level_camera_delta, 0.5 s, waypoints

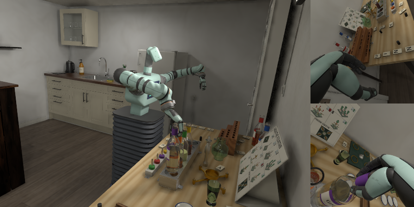R 118 366 868, 0 100 -5, 63 -4 -78, 19, tips 14 22 104, 17 53 105, 3 55 105. L 464 319 1896, 0 100 0, -24 0 97, 44, tips 13 -11 104, 18 -68 106, 4 -67 106. Base. Camera 1448, 2 25 97, 100 -6 0

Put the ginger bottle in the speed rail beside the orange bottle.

R503509502500499499485t499519494i499489496m500492497 L500500500500500500501t500500500i500500500m500500500 B500500500
